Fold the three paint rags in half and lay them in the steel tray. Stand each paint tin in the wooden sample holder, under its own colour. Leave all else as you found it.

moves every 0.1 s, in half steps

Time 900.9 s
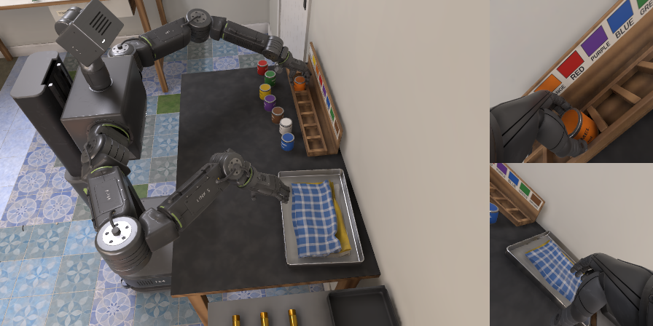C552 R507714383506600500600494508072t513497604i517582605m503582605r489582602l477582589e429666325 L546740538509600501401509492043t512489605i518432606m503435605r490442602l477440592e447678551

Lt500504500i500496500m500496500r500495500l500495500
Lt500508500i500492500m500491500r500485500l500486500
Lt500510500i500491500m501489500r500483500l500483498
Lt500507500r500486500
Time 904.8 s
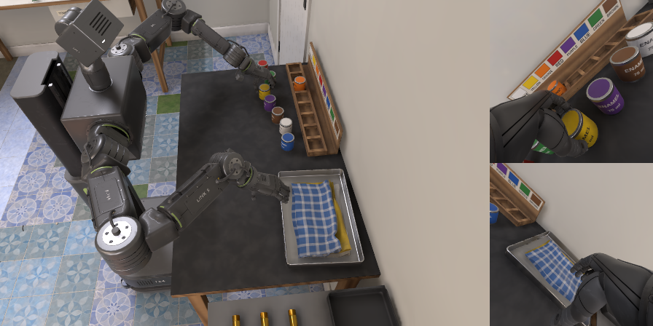C552 R507713383506600500600494508072t513497604i517582605m503582605r489582602l477582589e429666325 L509741530508600501401508492043t513489605i518433606m503435605r489437603l477435592e422676569

Lt504458483i500523494m500511497
Lt504462485i500522495
Lt504464487i499524494m501514497r500504500l500504500
Lt503470490i498521496m501513497
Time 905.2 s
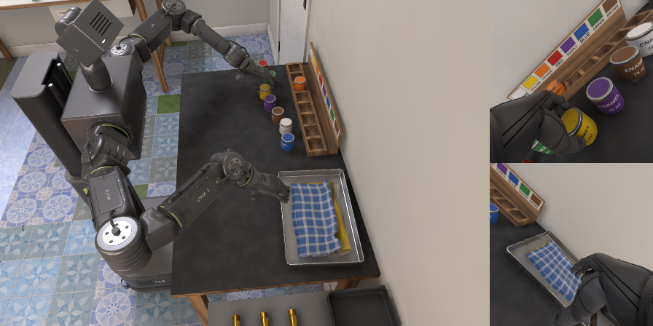C552 R507713383506600500600494508072t513497604i517582605m503582605r489582602l477582589e429666325 L509742530508600501401508492038t512484604i519433605m503435605r489439603l477437592e422676569

Lt502475493i498518497m501510498
Lt502482496i499514498m501508498
Lt501491499i499509499m501506499
Lt501495499i500507499m500505499
Lt500496499i500506499m500504499
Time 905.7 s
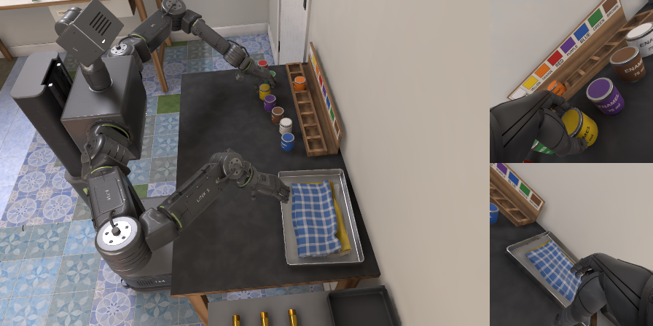C552 R507713383506600500600494508072t513497604i517582605m503582605r489582602l477582589e429666325 L509741530508600501401508492040t513487605i518433605m503436605r490442602l477440592e422676569

L499488502t500493499i500507499
L499476502t500487498i499508499m501504499
L502456501t501481497i499511499m501505499
L503438503t501479496i499512499m500506499
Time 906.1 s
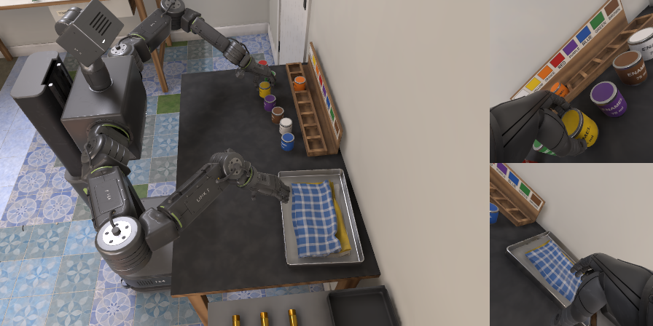C552 R507713383506600500600494508072t513497604i517582605m503582605r489582602l477582589e429666325 L509737531508600501401508492039t512487604i518434605m503436605r490442602l477440592e422675569

L512422507t502478495i499513498
L521418515t502477494i499514497m500508498e504466495
L540426527i499515497e516470490
L556442538t502478495e524476486
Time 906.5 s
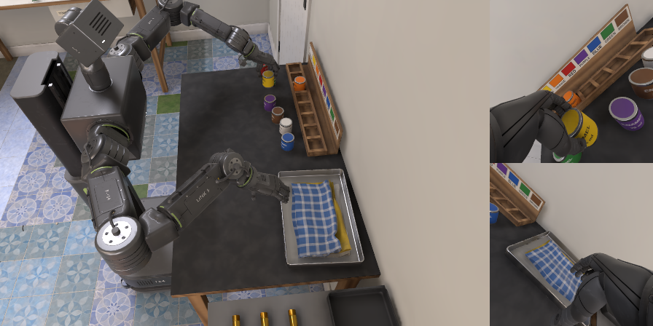C552 R507713383506600500600494508072t513497604i517582605m503582605r489582602l477582589e429666325 L514725533508600501401508492039t512486604i518434605m503436605r490442602l477440592e422671569

L570460547t502479495i499514497e538482479
L578472550
L581482553t502481496i499512498m501507498
L579490554t501482497
